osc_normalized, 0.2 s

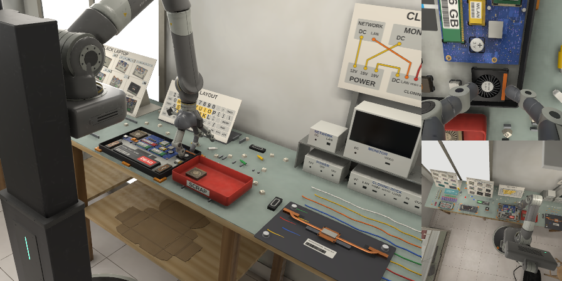R 506 -35 43, 0 0 -100, 100 -4 0, 40, tips 0 -33 176, 30 125 157, 0 31 178, -30 124 157. Base. Camera -566 -876 768, 74 50 -45, 59 -81 6

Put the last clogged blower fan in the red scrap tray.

[-0.001, 0.029, 0.082, 0.000, 0.000, 0.000, 0.46, 0.000, -0.010, 0.000, 0.000, 0.000, 0.000, 0.000, 0.000, 0.000, 0.000, 0.000, 0.000, 0.000, 0.000, 0.000]
